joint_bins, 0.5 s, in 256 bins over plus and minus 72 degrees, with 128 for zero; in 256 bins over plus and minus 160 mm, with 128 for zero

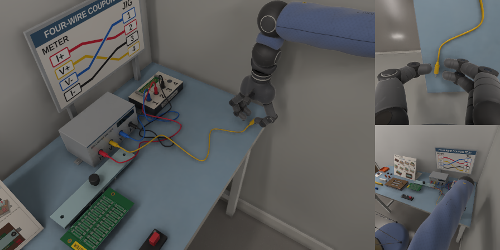R joints 65 76 -77 91 -80 -7 92, 641 -700 34, 0 0 -100, 98 20 0, 22, tips 0 -23 159, 15 22 160, -15 22 160. Torso joints 735. Base. Camera 230 -89 759, 53 -43 -73, -63 -78 0

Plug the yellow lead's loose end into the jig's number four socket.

126 127 128 125 131 128 129 38 128 128 128 128 128 128 128 128 128 128 128 128 128
